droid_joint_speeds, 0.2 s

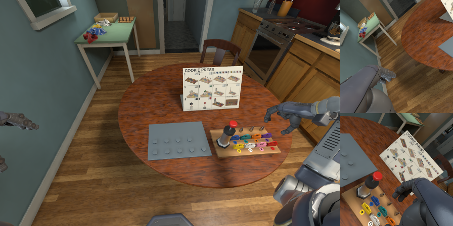R joints 62 46 -12 95 50 -115 -40, 411 -457 1045, 1 -1 -100, 94 34 1, 54, tips 15 12 124, 24 81 125, 7 82 125, -10 40 66, -21 39 60. L joints 96 77 -40 122 91 -104 19, 322 368 1163, 0 0 -100, -100 0 0, 96, tips 15 12 123, 21 -106 124, 4 -106 125, -13 -107 122, -28 -104 102. Torso joints 611. Base. Camera 112 -7 1473, 68 -5 -73, -8 -100 0

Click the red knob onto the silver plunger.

[0.59, 0.19, -0.31, -0.18, 0.42, 0.01, -0.13, 0.44, 0.000, 0.000, 0.000, 0.000, 0.000, 0.000, 0.000, 0.000, 0.000, 0.000, 0.000, 0.000, 0.000, 0.000, 0.000, -0.01, 0.01, 0.00, -0.01, 0.00, 0.00, 0.00, 0.00, 0.000, 0.000, 0.000, 0.000, 0.000, 0.000, 0.000, 0.000, 0.000, 0.000, 0.000, 0.000, 0.000, 0.000, 0.000, -0.002, 0.000, 0.000, 0.00]
